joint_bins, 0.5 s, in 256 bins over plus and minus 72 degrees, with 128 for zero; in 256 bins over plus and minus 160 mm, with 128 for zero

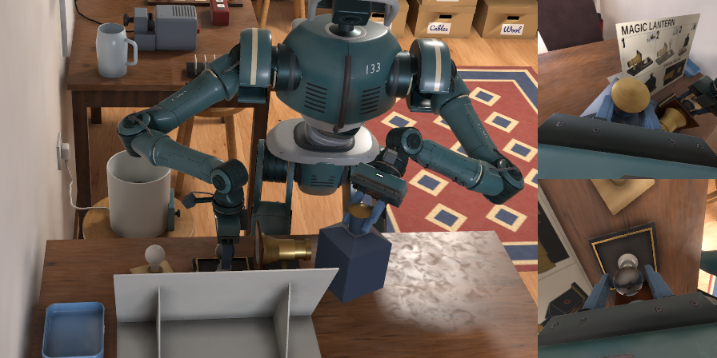R joints 52 54 -56 110 -109 99 133, 425 -263 88, 0 0 -100, -100 -8 0, 59. L joints 58 29 -55 121 -143 75 39, 498 4 246, 67 -49 -57, -59 -81 1, 35. Torso joints 341. Base. Camera 1919 -302 1314, -82 7 -56, 3 100 8

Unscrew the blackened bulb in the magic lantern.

133 130 122 129 130 124 44 93 128 128 128 128 128 128 128 0 128 128 128 128
